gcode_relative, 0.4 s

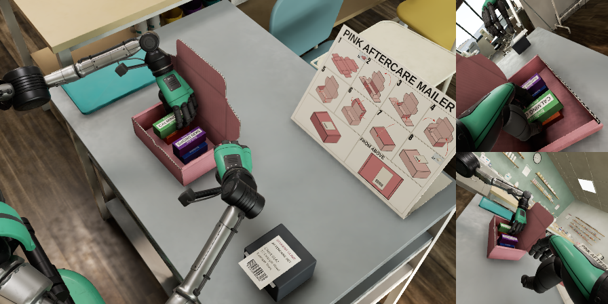R 556 -218 990, 18 34 -92, 45 81 38, 45, tips 15 17 124, 21 77 125, 4 76 125, -12 77 121, -27 79 109. L 606 70 877, 1 -1 -100, -3 100 -1, 32, tips 16 -21 124, 21 -68 126, 4 -67 126, -13 -66 122, -28 -66 109. Base. Camera 160 -769 1895, 38 50 -78, 80 -60 0

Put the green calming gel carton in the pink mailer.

T1 G91 G1 X0.0 Y0.0 Z0.0 A0.0 B0.0 C0.0 S44.8
T2 G91 G1 X-7.1 Y2.3 Z32.6 A0.0 B0.0 C0.2 S38.1
T2 M100 (thumb) 0.1 8.4 1.2
T2 M100 (index) 0.0 -6.5 0.6
T2 M100 (middle) -0.1 -5.9 0.7
T2 M100 (ring) -0.1 -5.4 0.6
T2 M100 (little) -0.4 -5.0 0.1
